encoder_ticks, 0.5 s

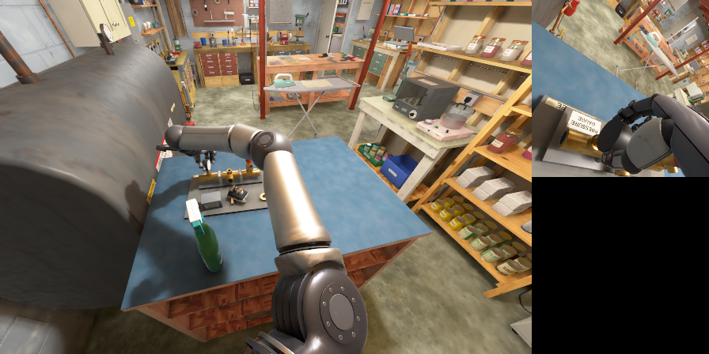R joints 116 48 49 67 -103 -77 93, 594 -411 122, 0 0 -100, 29 -96 0, 36, tips 5 16 104, 18 63 105, 4 66 105, -11 58 102. Torso joints 807. Base. Head -57 43. Camera 99 -69 576, 39 -61 -69, -84 -54 0
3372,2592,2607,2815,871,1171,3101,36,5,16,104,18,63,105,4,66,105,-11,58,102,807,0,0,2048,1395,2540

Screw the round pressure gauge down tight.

3364,2576,2605,2794,882,1150,3126,19,8,20,103,20,62,105,2,61,104,-11,58,102,807,0,0,2048,1396,2539
